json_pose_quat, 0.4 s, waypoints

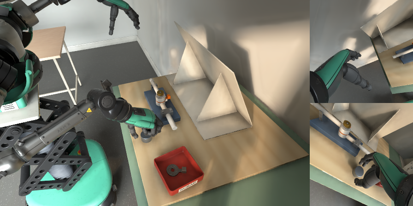R 397 -415 45, -1 0 -100, 99 -16 -1, 50, tips 15 15 124, 23 79 126, 6 80 125, -10 40 66, -21 39 59. L 495 -41 261, 0 0 -100, -100 0 0, 96, tips 15 12 123, 21 -106 124, 4 -106 125, -13 -107 122, -28 -104 102. Camera 268 -786 533, 31 67 -67, 89 -46 -5
{"right": {"position": [0.397, -0.415, 0.045], "rotation": [0.001, -0.760, -0.649, 0.004], "gripper": 0.050, "thumb": [0.015, 0.015, 0.124], "index": [0.023, 0.079, 0.126], "middle": [0.006, 0.080, 0.125], "ring": [-0.010, 0.040, 0.066], "little": [-0.021, 0.039, 0.059]}, "left": {"position": [0.495, -0.041, 0.261], "rotation": [0.000, 0.708, -0.707, -0.001], "gripper": 0.096, "thumb": [0.015, 0.012, 0.123], "index": [0.021, -0.106, 0.124], "middle": [0.004, -0.106, 0.125], "ring": [-0.013, -0.107, 0.122], "little": [-0.028, -0.104, 0.102]}}

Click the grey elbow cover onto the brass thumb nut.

{"right": {"position": [0.398, -0.415, 0.030], "middle": [0.007, 0.080, 0.126], "ring": [-0.010, 0.040, 0.065]}}
